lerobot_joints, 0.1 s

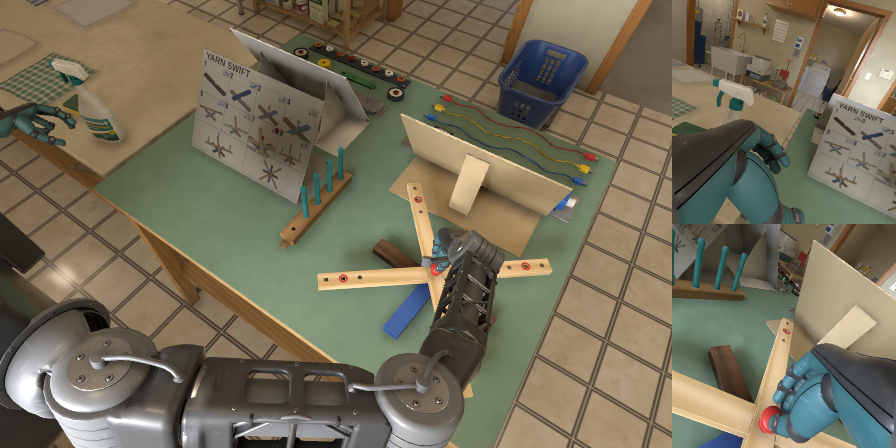R joints 73 67 -96 71 113 -36 -33, 597 -486 911, -3 2 -100, 92 40 -2, 13, tips 16 33 125, 24 61 125, 6 61 126, -10 40 66. L joints -28 30 45 120 77 -61 28, 418 460 1031, 38 -67 -63, -87 -49 0, 50, tips 15 -14 124, 24 -80 126, 7 -80 125, -10 -40 66. Torso joints 574. Base. Camera 60 -511 1751, 50 28 -82, 48 -87 0
{"right_j1.pos": 73.0, "right_j2.pos": 67.4, "right_j3.pos": -95.8, "right_j4.pos": 71.4, "right_j5.pos": 112.6, "right_j6.pos": -35.7, "right_j7.pos": -33.0, "right_grip.pos": 14, "right_thumb_x.pos": 16.3, "right_thumb_y.pos": 32.6, "right_thumb_z.pos": 124.7, "right_index_x.pos": 23.8, "right_index_y.pos": 60.6, "right_index_z.pos": 125.4, "right_middle_x.pos": 6.0, "right_middle_y.pos": 60.9, "right_middle_z.pos": 125.5, "right_ring_x.pos": -9.8, "right_ring_y.pos": 40.4, "right_ring_z.pos": 65.9, "left_j1.pos": -28.2, "left_j2.pos": 29.9, "left_j3.pos": 44.5, "left_j4.pos": 120.1, "left_j5.pos": 76.5, "left_j6.pos": -60.5, "left_j7.pos": 27.5, "left_grip.pos": 52, "left_thumb_x.pos": 14.9, "left_thumb_y.pos": -14.4, "left_thumb_z.pos": 124.3, "left_index_x.pos": 23.6, "left_index_y.pos": -79.6, "left_index_z.pos": 125.5, "left_middle_x.pos": 6.7, "left_middle_y.pos": -79.6, "left_middle_z.pos": 125.3, "left_ring_x.pos": -9.9, "left_ring_y.pos": -40.5, "left_ring_z.pos": 65.8, "t1.pos": 573.8, "forward.pos": 0.0, "left.pos": 0.0, "turn_left.pos": 0.0}

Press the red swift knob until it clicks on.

{"right_j1.pos": 72.9, "right_j2.pos": 67.7, "right_j3.pos": -95.6, "right_j4.pos": 71.7, "right_j5.pos": 112.2, "right_j6.pos": -35.6, "right_j7.pos": -32.8, "right_grip.pos": 15, "right_thumb_x.pos": 12.2, "right_thumb_y.pos": 31.4, "right_thumb_z.pos": 125.4, "right_index_x.pos": 23.6, "right_index_y.pos": 60.9, "right_index_z.pos": 125.6, "right_middle_x.pos": 6.0, "right_middle_y.pos": 61.1, "right_middle_z.pos": 125.6, "right_ring_x.pos": -9.8, "right_ring_y.pos": 40.4, "right_ring_z.pos": 66.1, "left_j1.pos": -28.2, "left_j2.pos": 30.0, "left_j3.pos": 44.7, "left_j4.pos": 120.1, "left_j5.pos": 76.6, "left_j6.pos": -60.7, "left_j7.pos": 27.5, "left_grip.pos": 52, "left_thumb_x.pos": 15.0, "left_thumb_y.pos": -14.4, "left_thumb_z.pos": 124.3, "left_index_x.pos": 23.7, "left_index_y.pos": -79.9, "left_index_z.pos": 125.5, "left_middle_x.pos": 6.7, "left_middle_y.pos": -79.5, "left_middle_z.pos": 125.3, "left_ring_x.pos": -9.9, "left_ring_y.pos": -40.5, "left_ring_z.pos": 65.9, "t1.pos": 572.8, "forward.pos": 0.0, "left.pos": 0.0, "turn_left.pos": 0.0}
